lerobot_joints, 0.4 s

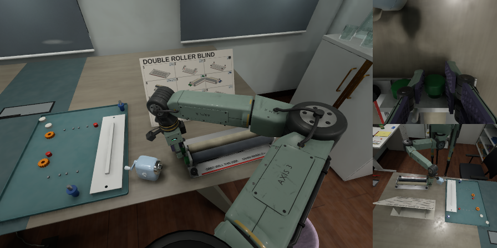R joints 48 98 -95 119 -91 89 -38, 654 48 786, 5 -15 -99, 95 32 0, 28. Torso joints 611. Base. Head 2 45. Camera 238 3 1343, 71 2 -70, 3 -100 0
{"j1.pos": 47.7, "j2.pos": 98.2, "j3.pos": -95.0, "j4.pos": 119.1, "j5.pos": -90.5, "j6.pos": 89.0, "j7.pos": -37.6, "grip.pos": 23, "t1.pos": 610.7, "forward.pos": 0.0, "left.pos": 0.0, "turn_left.pos": 0.0, "pan.pos": 1.8, "tilt.pos": 44.7}

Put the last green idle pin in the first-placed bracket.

{"j1.pos": 48.0, "j2.pos": 98.4, "j3.pos": -95.0, "j4.pos": 119.4, "j5.pos": -90.7, "j6.pos": 89.0, "j7.pos": -37.6, "grip.pos": 1, "t1.pos": 610.8, "forward.pos": 0.1, "left.pos": 0.0, "turn_left.pos": 0.0, "pan.pos": 1.9, "tilt.pos": 44.8}
